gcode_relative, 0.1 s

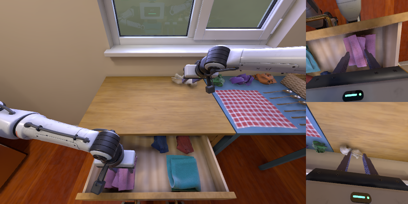R 649 -198 959, 67 0 -74, 0 100 0, 46. L 272 129 745, 0 1 -100, 2 100 1, 59. Base. Head 0 45. Camera 151 0 1290, 71 0 -71, 0 -100 0

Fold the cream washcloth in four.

T2 G91 G1 X0.2 Y-12.3 Z-0.2
